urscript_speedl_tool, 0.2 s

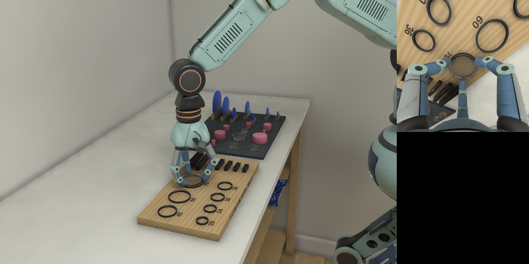R -35 463 852, 0 100 0, -98 0 21, 52, tips 0 -34 146, 30 17 147, -30 17 147. Base. Camera 504, -2 38 93, 100 4 0

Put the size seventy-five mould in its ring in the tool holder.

speedl(in_tool([0.000, 0.000, 0.012, 0.00, 0.00, 0.00]), a=5)
rq_move(188)
set_thumb([0.000, -0.005, -0.003])
set_index([0.008, 0.009, 0.002])
set_middle([-0.010, 0.001, 0.002])
set_base([0.000, 0.000, 0.00])
